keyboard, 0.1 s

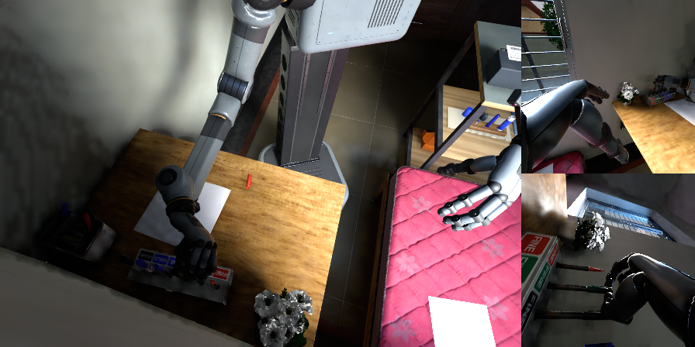R -157 607 104, -22 30 -93, 87 -37 -33, 0, tips 17 33 108, 25 55 109, 6 44 68, -13 41 60. L 358 489 245, -63 77 7, 33 18 92, 96, tips 17 13 122, 29 -106 123, 6 -107 125, -18 -107 121. Base. Camera 754, -1 86 51, 100 1 0

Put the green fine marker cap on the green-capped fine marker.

R> r1 thumb 0 -1 0 index 0 2 0
